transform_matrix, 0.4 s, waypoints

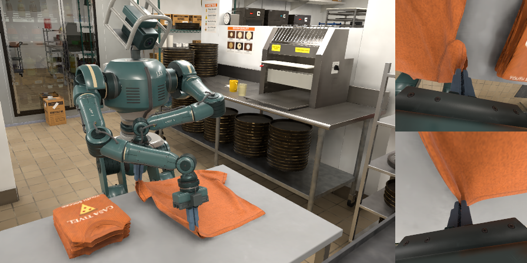R 594 -64 48, 28 -3 -96, -1 100 -3, 4. L 264 -114 97, -1 -9 -100, 1 -100 9, 3. Base. Camera 1329 -556 675, -78 53 -32, 56 83 2
right matrix: -0.960 -0.012 0.280 0.594 -0.021 0.999 -0.030 -0.064 -0.280 -0.035 -0.959 0.048; gripper: 0.004
left matrix: 1.000 0.007 -0.007 0.264 0.007 -0.996 -0.092 -0.114 -0.008 0.092 -0.996 0.097; gripper: 0.003
base: 0.000 0.000 0.000

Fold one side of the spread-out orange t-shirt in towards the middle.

right matrix: -0.959 -0.012 0.282 0.595 -0.032 0.997 -0.066 -0.047 -0.280 -0.072 -0.957 0.060; gripper: 0.006
left matrix: 1.000 0.007 -0.002 0.266 0.006 -0.985 -0.173 -0.068 -0.003 0.173 -0.985 0.130; gripper: 0.006
